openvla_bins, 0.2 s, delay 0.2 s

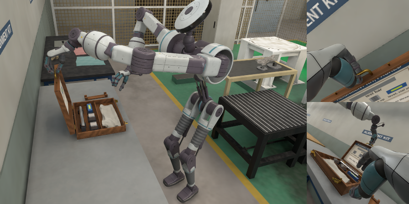R -280 -123 1876, -39 90 -18, -33 -32 -89, 71, tips 21 12 153, 30 103 154, 6 103 154. L -591 -190 1426, -21 88 42, 91 3 40, 5, tips 21 -44 153, 30 -70 154, 6 -70 155. Base. Camera 950, 4 -87 -49

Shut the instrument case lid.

128 128 128 128 128 128 152 128 128 128 128 128 128 128 128 128 162 124 140 122 120 142 0 128 128 128 128 128 128 128 128 128 128 128 128
